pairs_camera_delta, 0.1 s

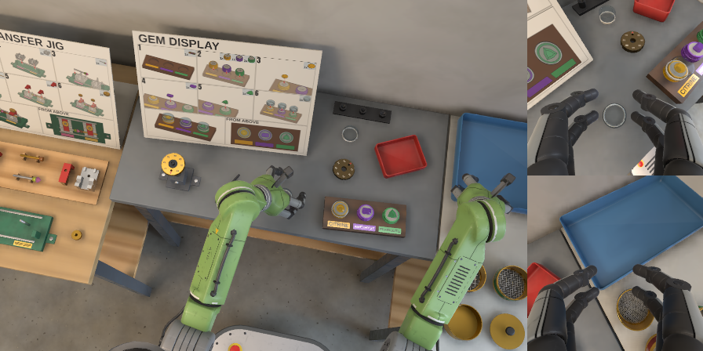R 501 46 1240, 38 -16 91, 75 63 -20, 50, tips 18 -33 147, 18 33 147, -18 33 147, -18 -33 147. L 59 35 1307, 44 -9 89, 62 74 -24, 48, tips 18 32 147, 18 -32 147, -18 -33 147, -18 33 147. Base. Camera 1301, 0 -30 -95

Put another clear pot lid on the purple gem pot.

R: position x=+0 y=+0 z=+0 grip=-1 thumb thumb_x=+0 thumb_y=+0 thumb_z=+0 index index_x=+0 index_y=+0 index_z=+0 middle middle_x=+0 middle_y=+0 middle_z=+0 ring ring_x=+0 ring_y=+0 ring_z=+0 | L: position x=+0 y=+3 z=+11 rotation rx=+0.1 ry=+0.0 rz=+0.0 grip=-4 thumb thumb_x=+0 thumb_y=-4 thumb_z=+0 index index_x=+0 index_y=+3 index_z=+0 middle middle_x=+0 middle_y=+3 middle_z=+0 ring ring_x=+0 ring_y=-4 ring_z=+0
